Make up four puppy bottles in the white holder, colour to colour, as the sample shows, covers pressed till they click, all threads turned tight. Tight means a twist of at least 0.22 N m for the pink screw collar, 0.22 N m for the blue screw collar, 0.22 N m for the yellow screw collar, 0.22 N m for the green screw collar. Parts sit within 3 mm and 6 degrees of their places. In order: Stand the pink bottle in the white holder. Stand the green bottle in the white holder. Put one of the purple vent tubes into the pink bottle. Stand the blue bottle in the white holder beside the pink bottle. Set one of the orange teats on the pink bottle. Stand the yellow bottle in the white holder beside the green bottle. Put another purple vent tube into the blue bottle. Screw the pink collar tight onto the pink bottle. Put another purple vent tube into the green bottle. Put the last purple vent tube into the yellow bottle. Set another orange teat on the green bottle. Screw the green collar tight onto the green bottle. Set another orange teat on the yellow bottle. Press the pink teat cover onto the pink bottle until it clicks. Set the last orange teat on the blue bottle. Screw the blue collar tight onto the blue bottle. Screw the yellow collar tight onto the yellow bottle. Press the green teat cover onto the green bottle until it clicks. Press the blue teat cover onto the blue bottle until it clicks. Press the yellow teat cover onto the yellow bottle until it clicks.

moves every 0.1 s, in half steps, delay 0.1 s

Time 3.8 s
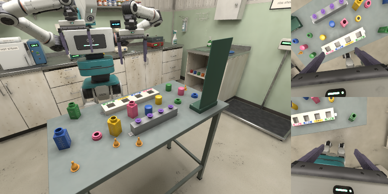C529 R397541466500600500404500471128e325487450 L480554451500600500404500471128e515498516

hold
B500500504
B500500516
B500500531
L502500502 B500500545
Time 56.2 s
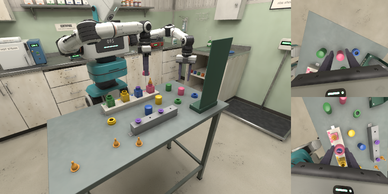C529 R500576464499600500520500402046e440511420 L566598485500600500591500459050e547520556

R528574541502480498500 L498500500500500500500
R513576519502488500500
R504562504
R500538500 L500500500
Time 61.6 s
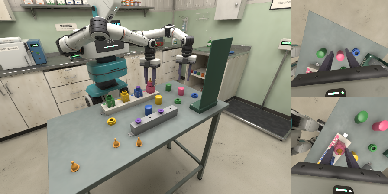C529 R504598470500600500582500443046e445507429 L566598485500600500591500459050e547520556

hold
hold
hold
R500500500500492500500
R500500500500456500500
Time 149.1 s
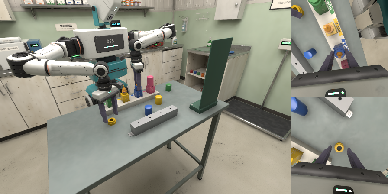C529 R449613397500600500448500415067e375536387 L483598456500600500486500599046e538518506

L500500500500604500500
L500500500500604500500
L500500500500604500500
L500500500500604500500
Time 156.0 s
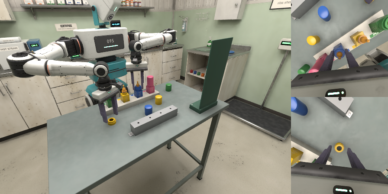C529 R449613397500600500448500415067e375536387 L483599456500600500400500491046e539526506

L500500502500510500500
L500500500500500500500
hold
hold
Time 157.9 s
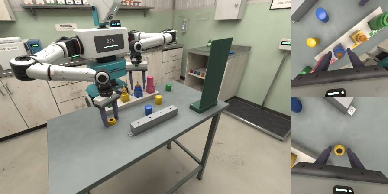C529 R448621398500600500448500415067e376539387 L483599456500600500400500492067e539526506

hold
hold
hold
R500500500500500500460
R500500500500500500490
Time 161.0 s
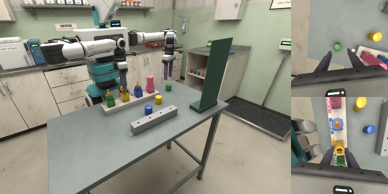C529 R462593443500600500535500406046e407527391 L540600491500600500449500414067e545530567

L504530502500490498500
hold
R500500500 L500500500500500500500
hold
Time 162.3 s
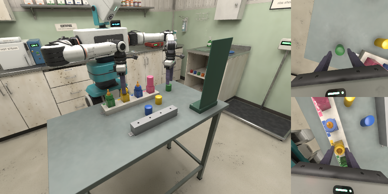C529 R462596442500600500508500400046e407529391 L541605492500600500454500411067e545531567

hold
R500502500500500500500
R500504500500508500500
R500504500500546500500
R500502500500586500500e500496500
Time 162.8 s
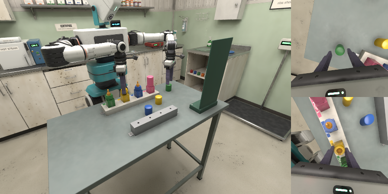C529 R462597442500600500501500400046e407529391 L541605492500600500454500411067e545531567

R500502500500606500500
R500502500500610500500
R500502500500610500500
R500502500500608500500e502494502
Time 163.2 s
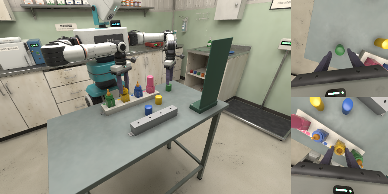C529 R462597442500600500430500428046e407528391 L541605492500600500454500411067e545531567

R500502500500608500500 Le502496500
R500502500500610500500
R500502500500610500500
R500502500500610500500
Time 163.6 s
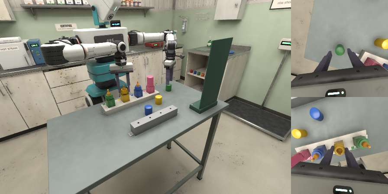C529 R462597442500600500400500502046e407527391 L541605492500600500454500411067e545531567

R500502500500608500500
R500502500500608500500
R500502500500610500500
R500502500500610500500e502494502
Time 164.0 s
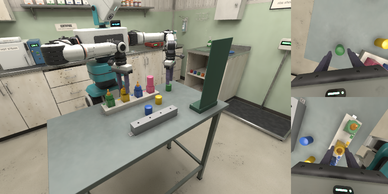C529 R462597442500600500441500581046e407527391 L541605492500600500454500411067e545531567

R500502500500610500500
R500502500500610500500
R500502500500608500500
R500502500500608500500
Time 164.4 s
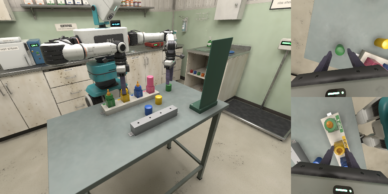C529 R462597442500600500509500600046e407527391 L541605492500600500454500411067e545530567

R500502500500610500500e502494502
R500502500500610500500
R500502500500610500500
R500502500500608500500
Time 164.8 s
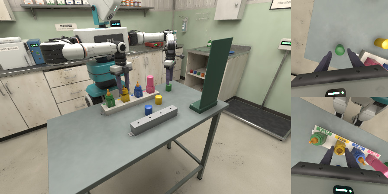C529 R462597442500600500579500561046e407526391 L541605492500600500454500411067e545530567

R500502500500608500500
R500502500500610500500e502496502
R500502500500610500500
R500502500500602500512
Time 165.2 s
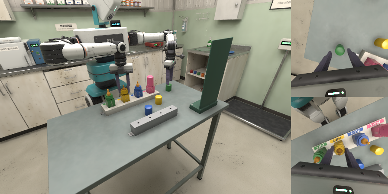C529 R462598442500600500599500484046e407525391 L541605492500600500454500411067e545531567

R500502500500564500500
hold
hold
R500500500500492500500
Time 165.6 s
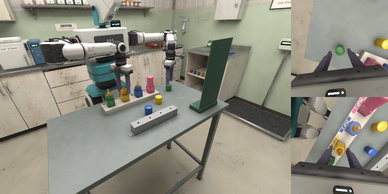C529 R462598443500600500585500448058e407525391 L541605492500600500454500411067e545531567

R500500500500456500500
R500500500500418500500
R500500500500400500500e502496502
R500500500500398500500
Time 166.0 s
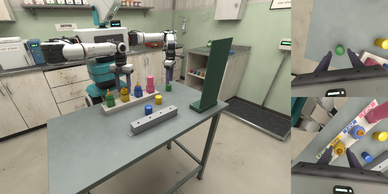C529 R462598443500600500599500487058e407525391 L541605492500600500454500411067e545531567

R500500500500396500500
R500500498500396500500
R500500498500396500500
R500500500500396500500
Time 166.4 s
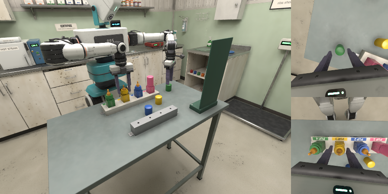C529 R462598442500600500580500560058e407526391 L541605492500600500454500411067e545531567

R500500502500396500500
R500500502500396500500
R500500500500396500500e500500500
R500500500500396500500
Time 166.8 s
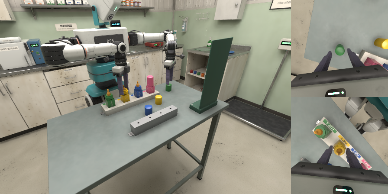C529 R462598443500600500514500599058e407527391 L541605492500600500454500411067e545531567

R502500500500396500500
R502500500500396500500
R500500500500398500500
R498500500500398500500
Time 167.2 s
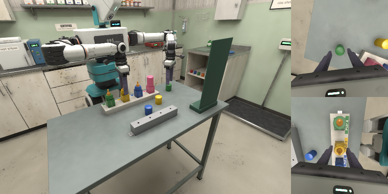C529 R462598443500600500433500574058e408528391 L541605492500600500454500411067e545531567

R500500498500396500500e496496498
R500500498500396500500
R500500500500396502500
R500500502500396502500
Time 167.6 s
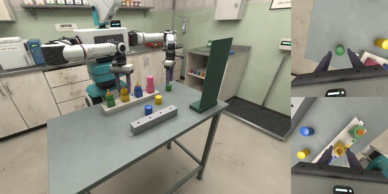C529 R462598442500600500401500515058e407528391 L541605492500600500454500411067e545531567

R500500500500396500500
R500500500500396500500
R500500500500396500500
R500500500500396500500e502496502
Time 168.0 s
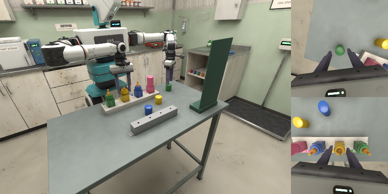C529 R462598442500600500419500441058e407529391 L541605492500600500454500411067e545531567

R500500500500396500500
R500500500500396500500
R500500500500398500500
R500500500500398500500
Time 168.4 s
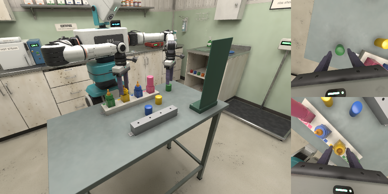C529 R462598443500600500494500400058e407529391 L541605492500600500454500411067e545531567

R500500500500396500500
R500500500500402500500
R500500498500440500500
R500500498500480500500
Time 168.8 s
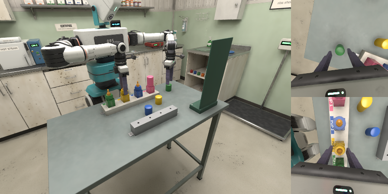C529 R462598443500600500553500415058e407529391 L541605492500600500454500411067e545531567

R500500500
R500500500500500500460
R500500500498500500460
R500500500498500500460
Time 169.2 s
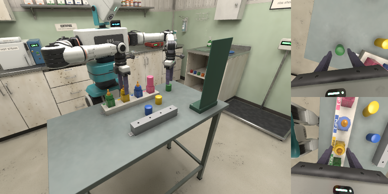C529 R462598442500600500556500417058e407529391 L541605492500600500454500411067e545531567

R500500502500500500500
hold
R500500500500500500490
R500500500500500500490
R500500500500500500490
hold
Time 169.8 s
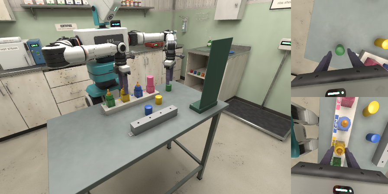C529 R462598442500600500557500418046e407529391 L541605492500600500454500411067e545531567

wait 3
R500500500500544500500e500496500
R500500500500588500500
R500500500500602500500
R500500500500602500500
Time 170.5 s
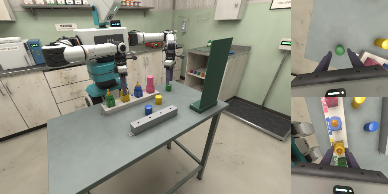C529 R462598442500600500499500400046e407529391 L541605492500600500454500411067e545531567

R500500500500604498500e496494498
R500500500500604498500
R502500500500604500500
R502502500500604500500
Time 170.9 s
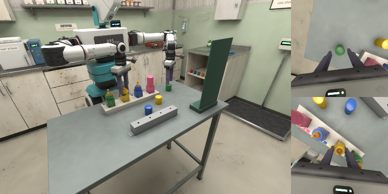C529 R462598443500600500436500423046e407528391 L541605492500600500454500411067e545531567

R500502500500604500500
R500500500500604498500
R500500500500604498500e498492500
R500500500500604500500
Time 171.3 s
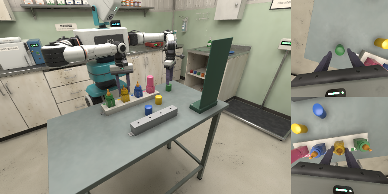C529 R462598443500600500400500490046e407528391 L541605492500600500454500411067e545531567

R500500498500604500500
R500500498500604500500
R500502500500604500500
R500502500498604500500
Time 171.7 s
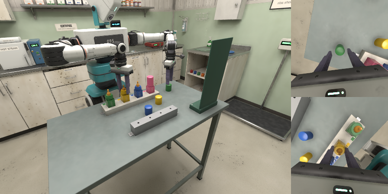C529 R462598443500600500422500563046e407528391 L541605492500600500454500411067e545531567

R500500500498604500500
R500500500500604500500e500494500
R500502498500604500500
R500502500500604500500
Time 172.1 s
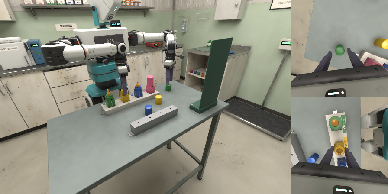C529 R462599442500600500489500599046e407527391 L541605492500600500454500411067e545531567

R500500500500604500500
R500500500500602500500
R500500500500604500500e500496500
R500500500500604500500
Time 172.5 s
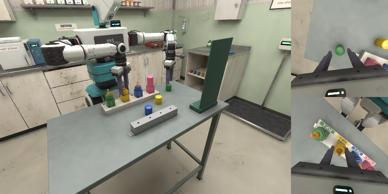C529 R462599442500600500562500578046e407527391 L541605492500600500454500411067e545531567

R500500500500604500500
R500500500500604500500
R500500500500604500500e500494500
R500500500500604500500
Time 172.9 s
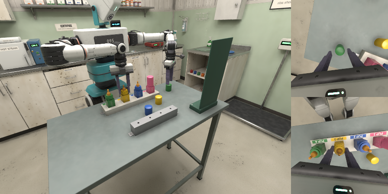C529 R462599442500600500599500512046e407527391 L541605492500600500454500411067e545531567

R500500500500604500500
R500500500500596500512
R500500500500560500500
R500500500500522500500
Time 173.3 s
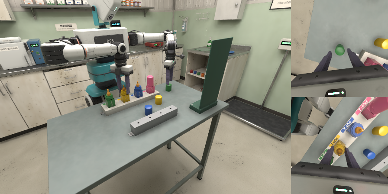C529 R462599442500600500586500450046e407527391 L541605492500600500454500411067e545531567

hold
hold
hold
R500500500500492500500
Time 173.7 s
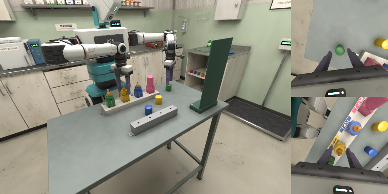C529 R462599442500600500586500448058e407527391 L541605492500600500454500411067e545531567

R500500500500454500500
R500500500500416500500
R500500500500398500500e502498502
R500500500500392500500
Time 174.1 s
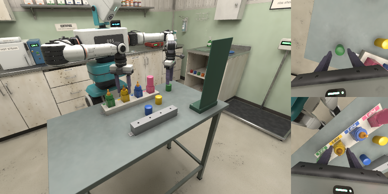C529 R462599442500600500600500498058e407527391 L541605492500600500454500411067e545531567

R500500500500392500500
R500500500500394500500
R500500500500392500500
R500500500500392500500
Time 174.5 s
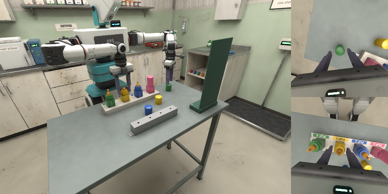C529 R462599442500600500562500578058e407527391 L541605492500600500454500411067e545531567

R500500500500394500500e502496502
R500500500500394500500
R500500500500392500500
R500500500500400500500
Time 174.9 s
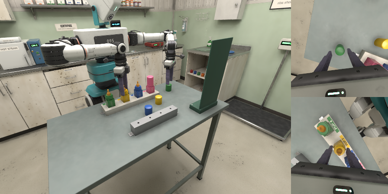C529 R462599442500600500497500600058e407527391 L541605492500600500454500411067e545531567

R500500500500438500500
R500500500500478500500
hold
R500500500500500500460
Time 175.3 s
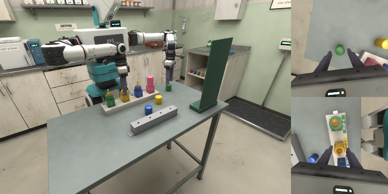C529 R462599442500600500469500595058e407528391 L541605492500600500454500411067e545531567

R500500500500500500460
R500500500500500500460
hold
R500500500500500500460
R500500500500500500490
R500500500500506500490
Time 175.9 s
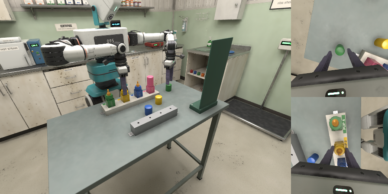C529 R462599442500600500469500595046e407528391 L541605492500600500454500411067e545531567

R500500500500538500490
R500500500500572500500
R500500500500588500500
R500500500500590500500e500494500
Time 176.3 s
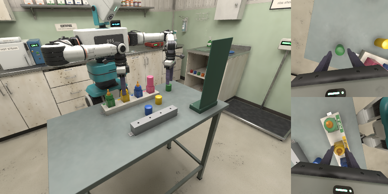C529 R462599442500600500514500599046e407528391 L541605492500600500454500411067e545531567

R500500500500590500500
R500500500500588500500
R500500500500588500500
R500500500500588500500
